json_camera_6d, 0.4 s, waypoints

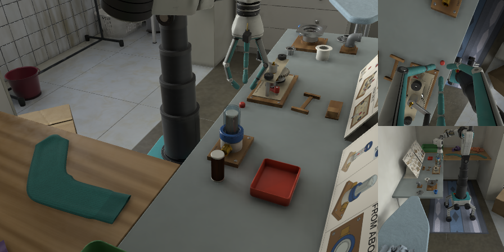R 163 -123 1024, 5 83 56, -78 -32 54, 34, tips 0 -23 200, 20 12 199, -21 12 199. Base. Camera 1377, -5 -83 -56
{"arm": {"position": [0.163, -0.123, 1.024], "rotation": [-0.627, 0.461, -0.628, -0.778, -0.320, 0.541], "gripper": 0.034, "thumb": [0.000, -0.023, 0.200], "index": [0.020, 0.012, 0.199], "middle": [-0.021, 0.012, 0.199]}, "base": [0.000, 0.000, 0.000]}

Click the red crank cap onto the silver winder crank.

{"arm": {"position": [0.160, -0.096, 1.038], "rotation": [-0.616, 0.464, -0.637, -0.787, -0.311, 0.533], "gripper": 0.034, "thumb": [0.000, -0.023, 0.200], "index": [0.020, 0.012, 0.199], "middle": [-0.021, 0.011, 0.199]}, "base": [0.000, 0.000, 0.000]}
